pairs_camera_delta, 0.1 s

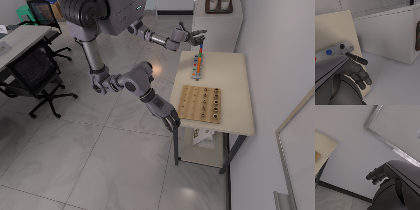R 35 58 736, 10 63 77, 87 32 -37, 96, tips 15 -12 123, 26 105 124, 5 106 125, -16 106 122, -40 102 103. L 317 -482 1153, 96 -28 -1, -7 -20 -98, 46, tips 15 -16 125, 23 -77 125, 5 -78 126, -11 -40 66, -27 -37 59. Base. Camera 849, -10 -63 -77

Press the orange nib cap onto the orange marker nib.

R: position x=+0 y=+0 z=+0 rotation rx=+0.1 ry=+0.0 rz=+0.0 | L: position x=+2 y=+7 z=-3 rotation rx=-19.6 ry=-1.2 rz=-8.7 grip=-1 thumb thumb_x=+0 thumb_y=+0 thumb_z=+0 index index_x=+0 index_y=+0 index_z=+0 middle middle_x=+0 middle_y=+0 middle_z=+0 ring ring_x=+0 ring_y=+0 ring_z=-1 little little_x=+0 little_y=+0 little_z=+0 | base forward=+0 left=+0 turn_left=+0.0
